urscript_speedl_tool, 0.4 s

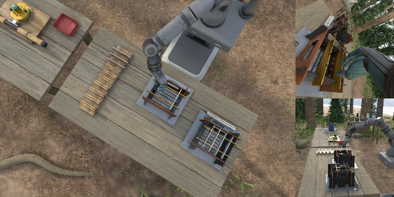R 56 948 205, -16 95 -26, 62 -11 -78, 15, tips 13 26 105, 17 53 105, 3 53 105. Base. Camera 1919, 0 99 14, 100 0 0

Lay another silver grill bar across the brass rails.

speedl(in_tool([-0.052, -0.131, 0.005, 0.27, -0.05, 0.64]), a=5)
rq_move(207)
set_thumb([0.000, 0.000, 0.000])
set_index([0.000, 0.000, 0.000])
set_middle([0.000, 0.000, 0.000])
set_base([0.000, 0.000, 0.000])
